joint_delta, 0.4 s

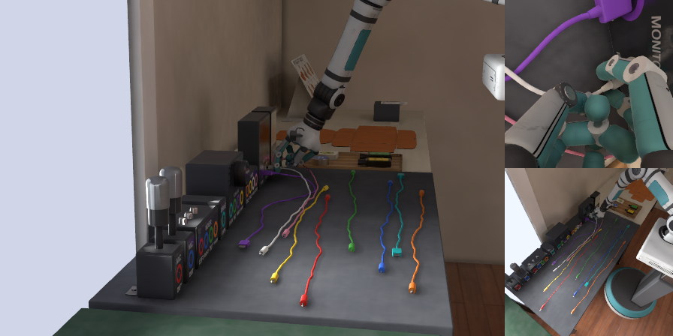R joints 20 63 93 -79 -10 132, 681 -180 32, 47 2 -88, 30 -94 14, 26, tips 0 16 121, 25 -8 147, 15 21 147, 16 -12 99, 23 8 77. Torso joints 813. Base. Camera 359 1984 519, 19 -96 -21, -98 -19 0

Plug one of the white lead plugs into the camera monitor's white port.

Rt500512479i487504500m492489500r496495494l497499517 B500500500
